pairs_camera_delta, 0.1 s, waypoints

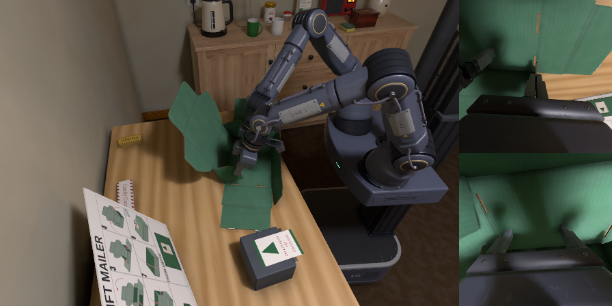R 62 -7 1095, -17 71 69, -11 68 -73, 99. L 28 58 937, -31 67 67, -11 68 -73, 2. Base. Camera 758, -1 -73 -68

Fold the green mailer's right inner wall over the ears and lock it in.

R: position x=+1 y=+12 z=+12 rotation rx=+0.7 ry=+0.3 rz=-0.1 grip=+1 | L: position x=+21 y=+17 z=+12 rotation rx=+0.3 ry=-1.0 rz=+0.9 grip=+3 | base forward=+0 left=+0 turn_left=+0.0
